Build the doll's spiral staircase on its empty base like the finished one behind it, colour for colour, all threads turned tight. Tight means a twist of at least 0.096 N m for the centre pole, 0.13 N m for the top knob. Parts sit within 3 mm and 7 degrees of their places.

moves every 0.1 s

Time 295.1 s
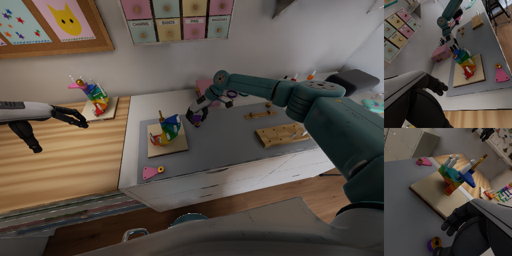C551 R506620354500600500402500480031t515524624i523570626m507569625e576554312 L407575300500600500432500426096t515512623i521394624m504394625e365540218 E488552

hold
hold
hold
R501504501
R501508501
R500512500
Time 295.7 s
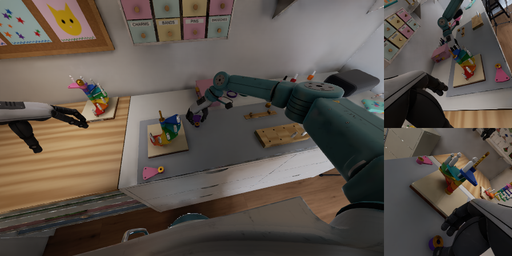C551 R506621355500600501402500480031t515524624i523570626m507569625e576555312 L407575300500600500432500426096t515512623i521394624m504394625e365540218 E488552

R500514500
R500512500
R500508500
hold
hold
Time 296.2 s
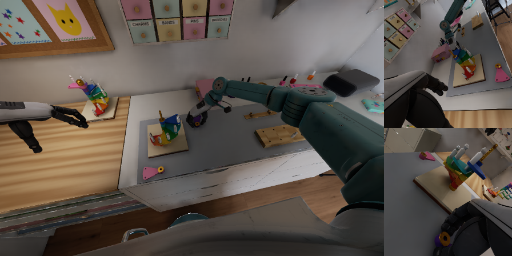C551 R506627354500600501402500480031t515524624i523570626m507569625e574558312 L407575300500600500432500426096t515512623i521394624m504394625e365540218 E488552

hold
R500500500t500505501i500494500m500495500
hold
Rt500505500i500493500m500495500
Rt500506500i500493500m500495500
Rt500506500i500493500m500495500
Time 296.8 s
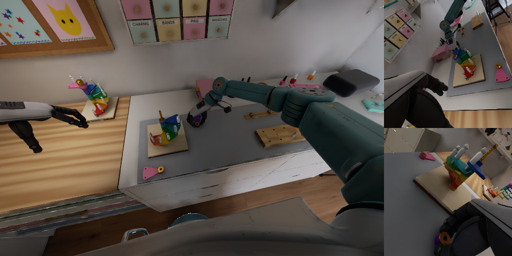C551 R506627355500600501402500480020t515529625i524563626m507564625e574558312 L407575300500600500432500426096t515512623i521394624m504394625e365540218 E488552

Rt500500499i500498500m500495500
Rt500504499i500496499m500499500
Rt501508498i499495498m500498499
Rt501513497i499493498m500497498
Rt502513497
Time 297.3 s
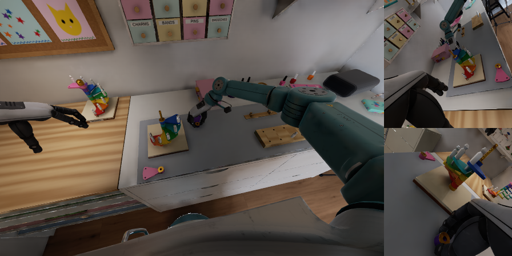C551 R506627354500600501402500480016t514529625i524561626m507561625e574558312 L407575300500600500432500426096t515512623i521394624m504394625e365540218 E488552

Ri499493498
hold
Rm499496498
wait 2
R500496500
R499490500500501500500e503490502
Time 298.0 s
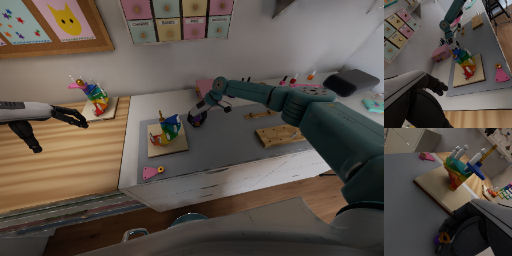C551 R506625354500600501402500480016t515530625i524561626m506560625e575558312 L407575300500600500432500426096t515512623i521394624m504394625e365540218 E488552

R498476499500504500500
R496463498500507500500
R493453497500511500500
R490447495500516500500
R485445493500520500500e512462501
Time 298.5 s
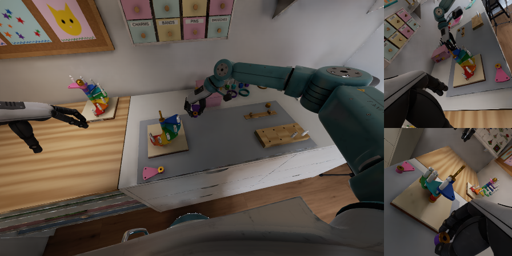C551 R502603353500600501400500501015t515530625i524561626m506560625e581546313 L407575300500600500432500426096t515512623i521394624m504394625e365540218 E488552

R480446491500523500500i498492497m500498499e507459500
R475450489499524500500e497459501
R471454487499525500500
R467460485499523500500
R465467484500520501500
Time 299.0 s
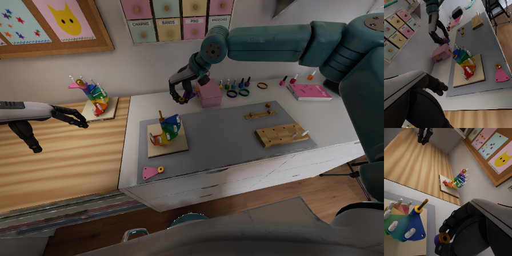C551 R487579346501600501409501541016t515530625i524561626m506560625e579524313 L407575300500600500432500426096t515512623i521394624m504394625e365540218 E488552

R465477484500517501500
R468485485500513500500
R472494487500509500500
R477501490500505501500e477493501
R483507493500503501500
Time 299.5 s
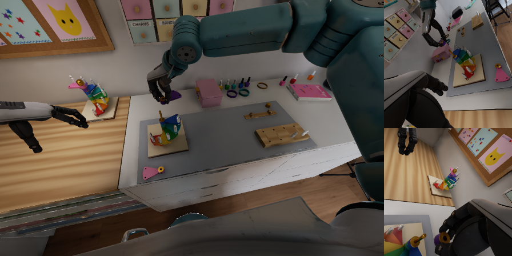C551 R472574339500600501418500557016t515530625i524561626m506560625e565517314 L407575300500600500432500426096t515512623i521394624m504394625e365540218 E488552

R489510495
R495511498
R499508500
R500504500
hold
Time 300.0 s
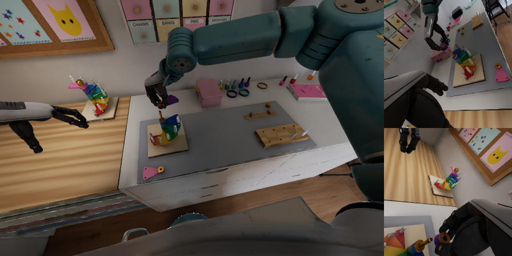C551 R470578338500600501418500558016t515530625i524561626m506560625e562518315 L407576300500600500432500426096t515512623i521394624m504394625e365540218 E488552

hold
R499501498500501499500
R499502496501501499500
R498502494502502498500
R497502493502503498500
R497503494502503498500
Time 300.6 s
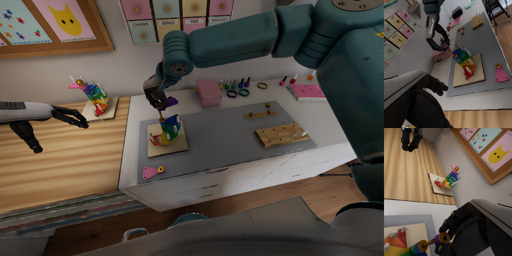C551 R470579336503600503420500560016t515530625i524561626m506560625e560517314 L407576300500600500432500426096t515512623i521394624m504394625e365540218 E488552

R497503495502502498500
R499504497
R500505499
R500508500
R500509500
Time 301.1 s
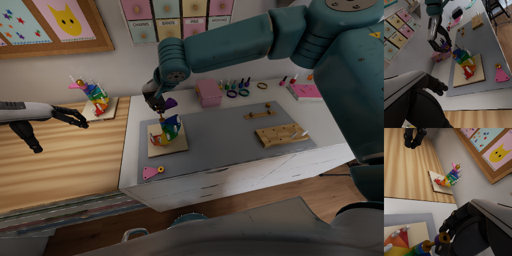C551 R469582335505600505421501562016t514530625i524561626m506561625e558518315 L407576300500600500432500426096t515512623i521394624m504394625e365540218 E488552

R500508500
R500506499
hold
R500502499
hold
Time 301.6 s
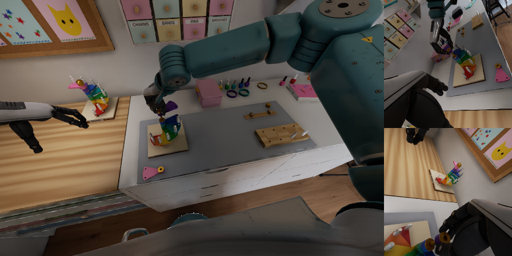C551 R469585335504600505421501562016t514531625i524561626m506561625e557519315 L407576300500600500432500426096t515512623i521394624m504394625e365540218 E488552

hold
hold
R500501500499500501500
R500503500498500502500
R500508500497501502500
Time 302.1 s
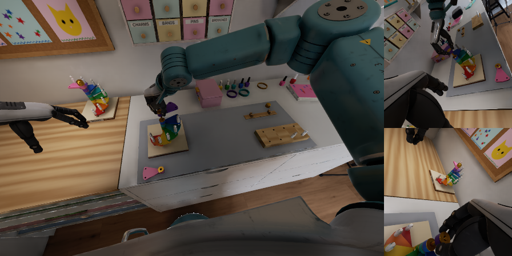C551 R469586335503600503421500562016t514531625i524561626m506561625e558520315 L407576300500600500432500426096t515512623i521394624m504394625e365540218 E488552

R501513500497501503500
R501516500e500509502
R500516499500501501500e497505501
R500512499500501500500e498506501
R500506499e498505501
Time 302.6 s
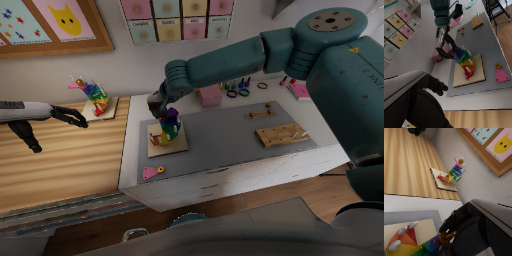C551 R469593335500600501422500563016t514531625i524561626m506561625e558524316 L407575300500600500432500426096t515512623i521394624m504394625e365540218 E488552

R500503500t504511497i498491497m501497500e499501500
hold
hold
hold
hold
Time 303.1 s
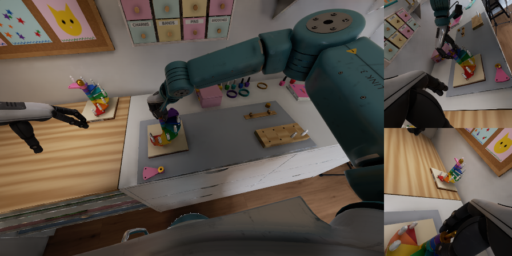C551 R469593335500600501422500563016t515530625i523561626m507561626e558524316 L407576300500600500432500426096t515512623i521394624m504394625e365540218 E488552

R500501499500498500500
R500501499500495500500
R500501499500494500500
R500501499500494500500
hold
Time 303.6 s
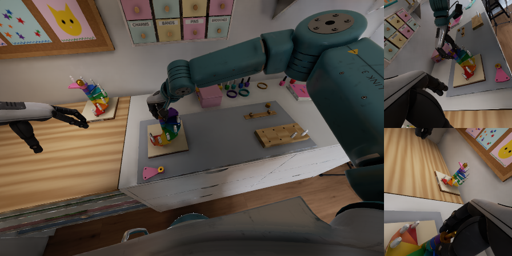C551 R469593335500600501417499556016t514530625i523561626m507561626e559525316 L407576300500600500432500426096t515512623i521394624m504394625e365540218 E488552

hold
hold
Rt502506499i500496499m500498499
R500500499t500501500i500499500m500499500
R500499499t500499500i500501500m500501500
R500497499t500498500i499502500m500502500
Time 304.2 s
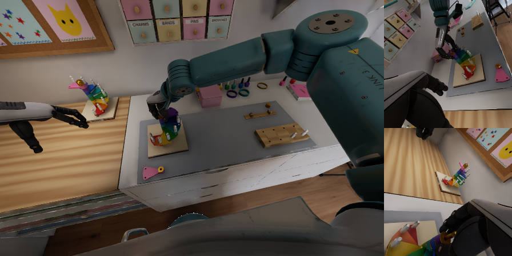C551 R469593335500600501417500556019t514529625i524563626m507563626e559525316 L407576300500600500432500426096t515512623i521394624m504394625e365540218 E488552

R500491500t501498500i499502500m500502500
R501483500t501497500i500503500m500503500
R504474500500501500500t501493499i500508499m500509499
R510467500500502500500t500495499m500508499
R525468500500505500500i501505500
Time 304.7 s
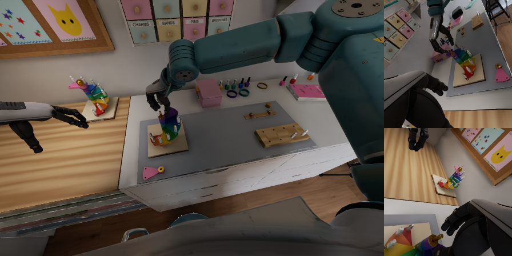C551 R472581335500600501419499558033t515523624i523570625m507571625e563519315 L407576300500600500432500426096t515512623i521394624m504394625e365540218 E488552

R539474499499508500500t500499500i501502500m499501500e536480490
R551484499499511500500
R556492499500514499500
R558497499500516499500
R559499499500518499500
